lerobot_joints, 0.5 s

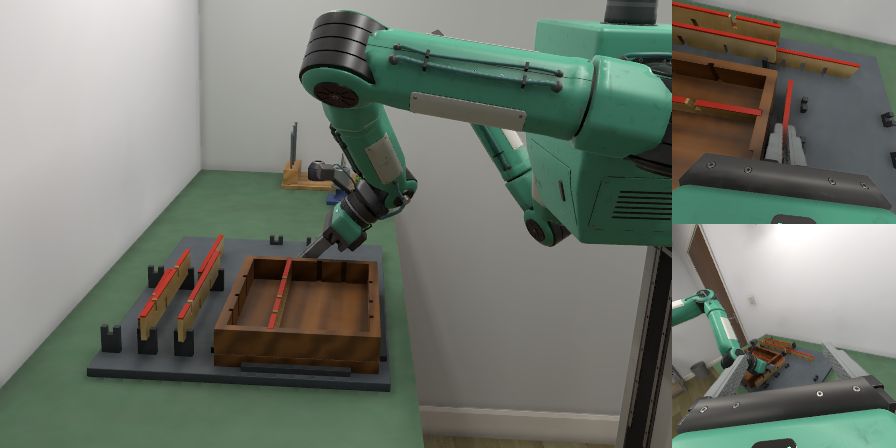R joints -16 30 65 134 -64 78 -30, 351 -429 323, 74 66 -7, 66 -75 -5, 110. L joints 99 -9 -124 105 -133 76 128, 520 -118 56, 69 -2 -72, -3 -100 0, 6. Torso joints 658. Base. Camera 476 1137 510, -1 -96 -29, -100 0 4
{"right_j1.pos": -15.9, "right_j2.pos": 29.7, "right_j3.pos": 64.7, "right_j4.pos": 133.8, "right_j5.pos": -64.3, "right_j6.pos": 78.2, "right_j7.pos": -30.2, "right_grip.pos": 100, "left_j1.pos": 98.9, "left_j2.pos": -8.8, "left_j3.pos": -124.3, "left_j4.pos": 104.8, "left_j5.pos": -132.7, "left_j6.pos": 75.7, "left_j7.pos": 128.3, "left_grip.pos": 5, "t1.pos": 658.0, "forward.pos": 0.0, "left.pos": 0.0, "turn_left.pos": 0.0}

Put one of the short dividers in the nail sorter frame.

{"right_j1.pos": -15.9, "right_j2.pos": 29.8, "right_j3.pos": 64.7, "right_j4.pos": 133.9, "right_j5.pos": -64.3, "right_j6.pos": 78.1, "right_j7.pos": -30.0, "right_grip.pos": 100, "left_j1.pos": 106.2, "left_j2.pos": -3.8, "left_j3.pos": -119.5, "left_j4.pos": 111.4, "left_j5.pos": -127.3, "left_j6.pos": 76.9, "left_j7.pos": 125.4, "left_grip.pos": 0, "t1.pos": 657.4, "forward.pos": 0.0, "left.pos": -0.2, "turn_left.pos": 0.0}
